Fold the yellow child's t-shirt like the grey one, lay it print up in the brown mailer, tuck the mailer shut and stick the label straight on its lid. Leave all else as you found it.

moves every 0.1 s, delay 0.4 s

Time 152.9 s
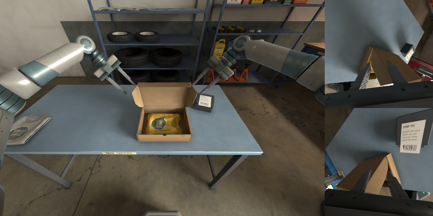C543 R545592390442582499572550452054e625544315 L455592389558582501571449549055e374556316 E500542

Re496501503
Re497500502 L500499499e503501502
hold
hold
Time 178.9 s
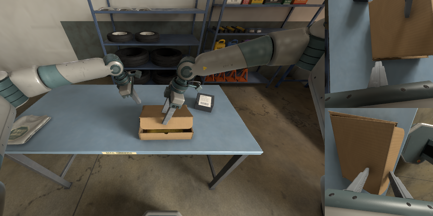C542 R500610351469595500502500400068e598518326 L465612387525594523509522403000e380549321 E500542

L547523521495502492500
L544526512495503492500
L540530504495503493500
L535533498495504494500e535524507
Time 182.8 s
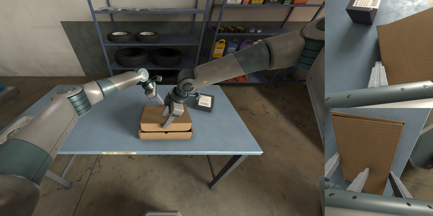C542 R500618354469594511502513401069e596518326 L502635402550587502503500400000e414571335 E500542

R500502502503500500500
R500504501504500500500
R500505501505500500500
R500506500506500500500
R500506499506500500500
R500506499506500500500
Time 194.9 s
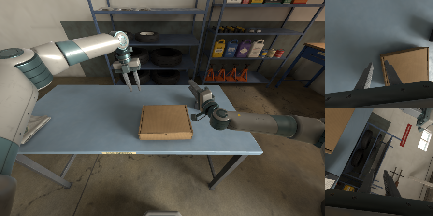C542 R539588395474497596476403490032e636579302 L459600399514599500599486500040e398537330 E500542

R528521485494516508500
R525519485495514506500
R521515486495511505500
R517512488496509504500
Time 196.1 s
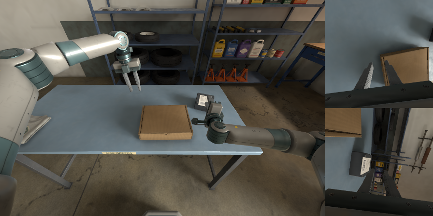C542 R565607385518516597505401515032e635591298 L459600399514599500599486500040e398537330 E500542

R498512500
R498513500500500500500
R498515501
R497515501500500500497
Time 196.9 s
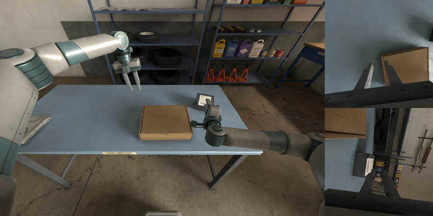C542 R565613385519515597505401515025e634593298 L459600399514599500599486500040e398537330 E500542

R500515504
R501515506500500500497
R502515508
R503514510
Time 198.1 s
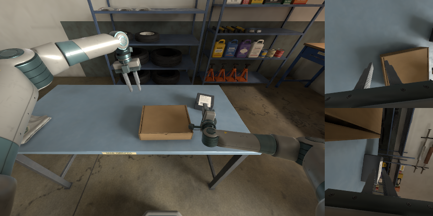C542 R566626394519515597505401515022e631598298 L459600399514599500599486500040e398537330 E500542

hold
hold
hold
R500498499500500500490
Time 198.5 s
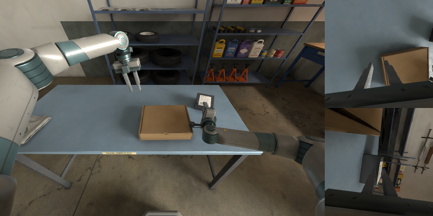C542 R567627397519516597505401515022e631598299 L459600399514599500599486500040e398537330 E500542

hold
hold
hold
R499499499500500500495
hold
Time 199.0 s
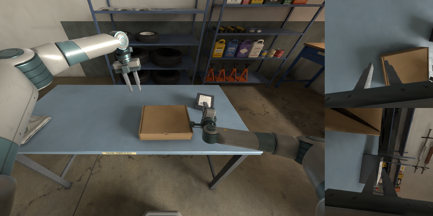C542 R567627397519516597505401515012e631597299 L459600399514599500599486500040e398537330 E500542

R499498499
hold
R500498499500500500495
R500498499
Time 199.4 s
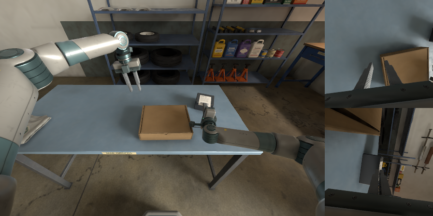C542 R567627397519516597505401515004e631597299 L459600399514599500599486500040e398537330 E500542

R500501499
hold
hold
R500500499
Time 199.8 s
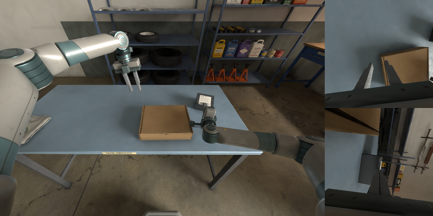C542 R567626397519515597505401514000e631597299 L459600399514599500599486500040e399537330 E500542

R500499499
R500498499
R500496499
R500493499
R500491499
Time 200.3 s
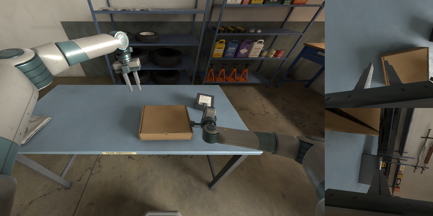C542 R567626397519515597505401514000e631597299 L459600399514599500599486500040e399537330 E500542

R500491500
R500492500
R500492500
R500493499
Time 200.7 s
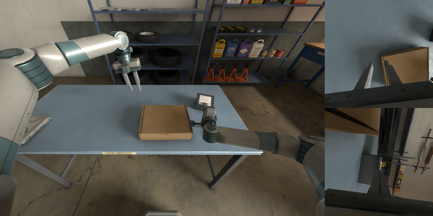C542 R567625397518516597505401515000e631597299 L459600399514599500599486500040e398537330 E500542

hold
hold
hold
hold
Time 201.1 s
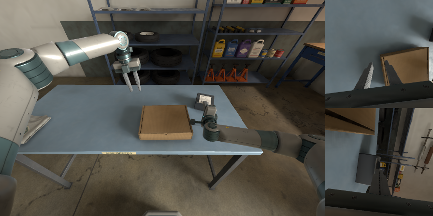C542 R567622398518516597505401515000e632596299 L459600399514599500599486500040e398537330 E500542

R500497500
R500495500
R500492500
R500490500
R500488501
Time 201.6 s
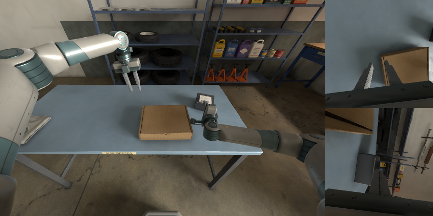C542 R567622398519516597505401515000e632595299 L458600399514599500599486500040e398537330 E500542

R500486502e500492505
R500485502e501491505
R501485502e501491504
R501487501
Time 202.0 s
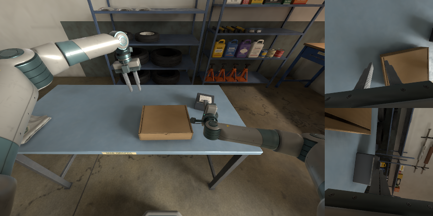C542 R568620398519516597505401515000e632594299 L459600399514599500599486500040e398537330 E500542

R500488501
R500490500
R500491500
R500494499
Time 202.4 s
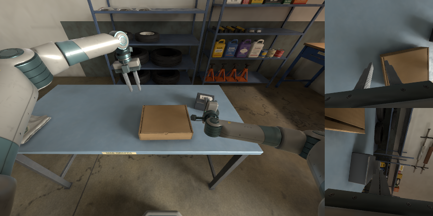C542 R568615399519516597505401515000e633592300 L459600399514599500599486500040e398537330 E500542

hold
hold
hold
R494497493500499500500 L504500497500500501500
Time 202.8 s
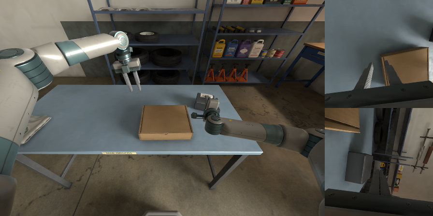C542 R568612399519516597505401515000e633590301 L459600399514599500599486500040e398537330 E500542

R489495487500498500500 L508501495
R483493482500497500500 L512502494
R481493480500496500500 L514502493500500501500
R478493478499495500500 L516503493500500502500
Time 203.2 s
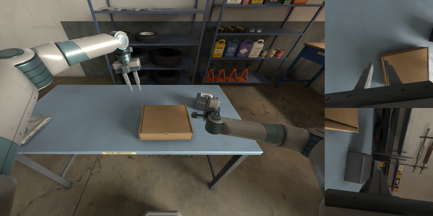C542 R568612399519516597505401515000e633590301 L459600399514599500599486500040e398537330 E500542

R477494477499495500500 L518503492
R475495476499495500500e494502506 L520504491500499502500e514498505
R473497476499495500500e491502508 L520504491
R470498476499495500500 L521503490500499502500
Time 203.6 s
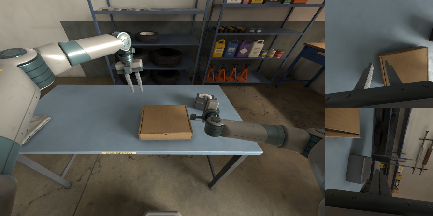C542 R564610395516516597505401515000e633590301 L462601397513599500599487500040e400537330 E500542

R468499475499495500500 L522504490500500502500
R467499475499495500500 L523505489500500502500
R466499475500495500500 L523505490500500502500
R464500475500495500500 L524505489500500502500
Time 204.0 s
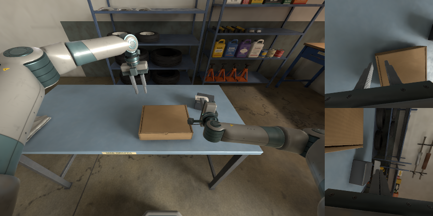C542 R556608387510517598504402517000e631591302 L468602395511599500599489501040e404536331 E500542

R463500476499495500500e476512514 L524504489500500502500
R462500477499495500500e474510516 L524504489500499502500
R462499479499495500500 L524504489500499502500
R462499481499495500500 L523504490500499502500
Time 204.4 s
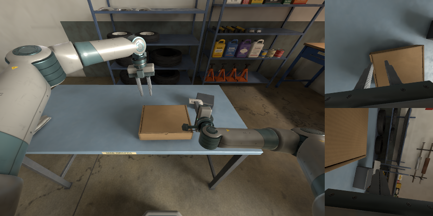C542 R545608379504519598503402519000e626594305 L476604392508600500600492501040e409536333 E500542

R462500483499495500500 L523504490500500502500
R463501486499495500500 L522504490500500502500
R464501489499495500500e473507512 L522504490500500502500e522499503
R465502491499494500500e475506511 L521504491
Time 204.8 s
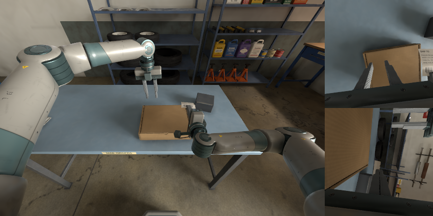C542 R533609371498520598502402520000e618598310 L484606389506600500600494502040e414536335 E500542

R466503492499495500500e476505511 L520503491501500502500
R467505493499495500500e477507508 L517504492
R469505495499495501500e478506506 L516503492500499502500
R471506496e481506506 L514503493
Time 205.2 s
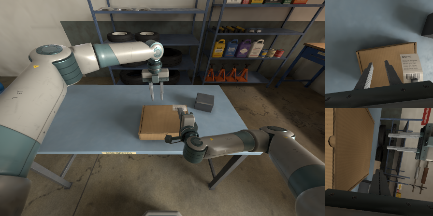C542 R520609367493521598501402521000e608602314 L492608386503600500600497502040e421536336 E500542

R474506497500496500500 L513502493
R482504498
R490502498500498500500 L504500497
hold
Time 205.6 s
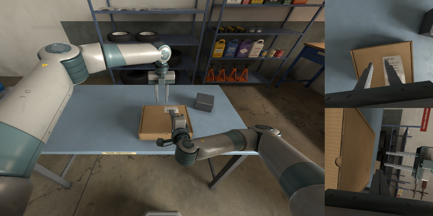C542 R509611365487522597500402522000e600605317 L498609383501600500600499502040e426536337 E500542

hold
hold
hold
R500500499 L500500499
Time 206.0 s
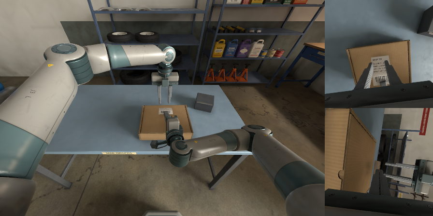C542 R503613364484522596499402522000e595606319 L502610382500600500600500503040e429536337 E500542

R500503499 L501502499
R500506499 L501504499
R500509499 L500506498
R500510499 L500508498
R500511499 L499510498
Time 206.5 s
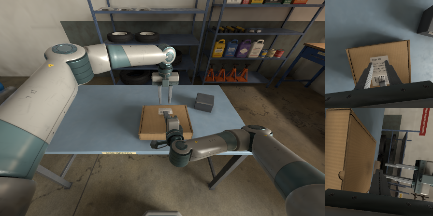C542 R503613364484522596500403522000e595606318 L502610382500600500600500503040e430536337 E500542

R500511497 L499511497
R500511495 L499511497
R499511494 L500512497
R499511494 L500512497
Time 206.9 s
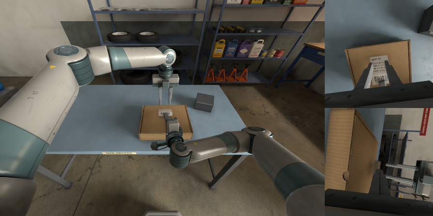C542 R503616364484522596500403522000e596608317 L502613382500600500600500503040e430537337 E500542

R499511495 L500512497
R500510496 L500512497
R500508497e501501499 L499512498
R500507497 L499513498
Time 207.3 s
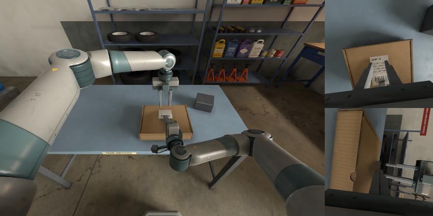C542 R503620363484522596500403522000e596610316 L502617381500600500600500503040e429540338 E500542

R500505498 L499512498
R499503498 L500511498
L500510499
L500510499
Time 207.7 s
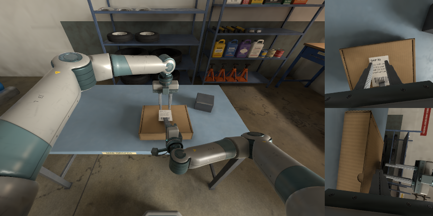C542 R503624362484522596500403522000e596612314 L502622381500600500600500503040e429543338 E500542

R500500499 L500509499e504505501
L500508499
L500505499
L499504499
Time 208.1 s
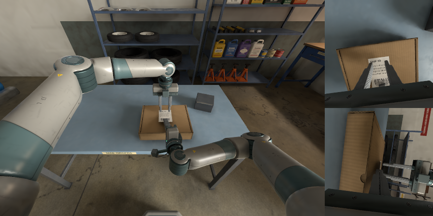C542 R503625361484522596500403522000e596612314 L502625381500600500600500503040e429545338 E500542

hold
L499502499
L500501499
L500502499
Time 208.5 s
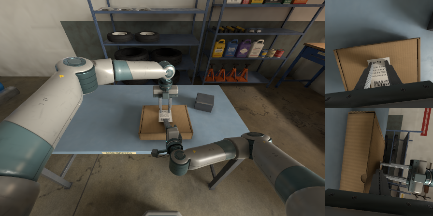C542 R503625361483522596500403522000e596612314 L502628381500600500600500503040e430546338 E500542

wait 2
R499498499500500500510
R499497499500500500514
R499496499
R500496499
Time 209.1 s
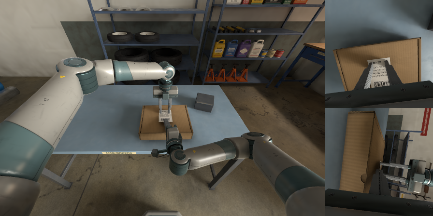C542 R503625362483522596500403522000e597612314 L502629381500600500600500503040e430546339 E500542

R500495499
hold
hold
R500499499
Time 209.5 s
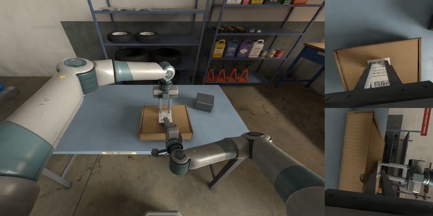C542 R503625362484522596500403522014e596612314 L502629381500600500600500503040e430546339 E500542

R500498497
R500498494
R501497491
R501497489
